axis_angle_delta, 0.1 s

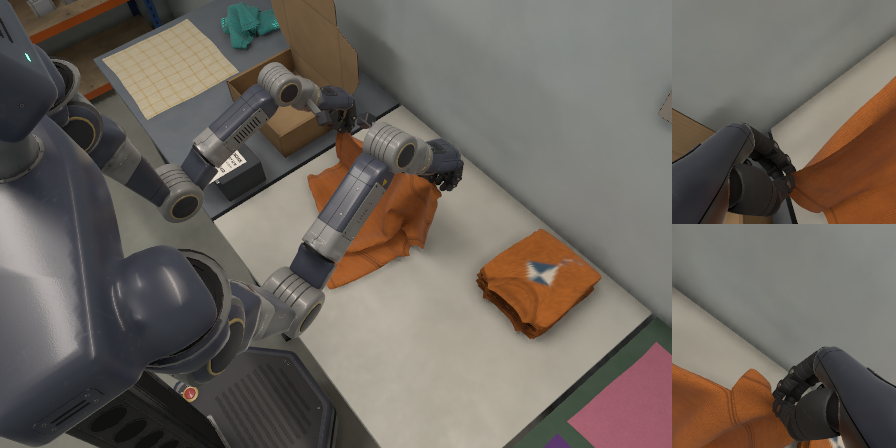R 607 -65 195, 5 0 -100, 100 0 5, 0, tips 17 48 121, 22 58 126, 6 53 125, -13 49 122, -28 51 110. L 583 211 134, 5 0 -100, -100 0 -5, 0, tips 17 -48 121, 22 -59 126, 5 -56 125, -13 -51 122, -27 -53 110. Base. Camera 117 -515 1046, 27 48 -83, 80 -60 -8

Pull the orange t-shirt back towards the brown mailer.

right position: 1.7 0.0 -1.7; rotation: -0.09 -0.99 0.12 0.9; thumb: 0.5 3.3 -2.2; index: -0.3 -2.7 -1.4; middle: -0.1 -1.1 -0.6; ring: 0.0 0.1 0.0; little: 0.0 0.0 0.0
left position: 1.9 0.1 -1.9; rotation: -0.01 -1.00 0.07 0.7; thumb: 0.5 -3.3 -2.2; index: -0.3 2.6 -1.2; middle: -0.1 1.2 -0.6; ring: 0.0 -0.1 0.0; little: 0.0 -0.1 0.0
base: 0.0 0.0 0.0
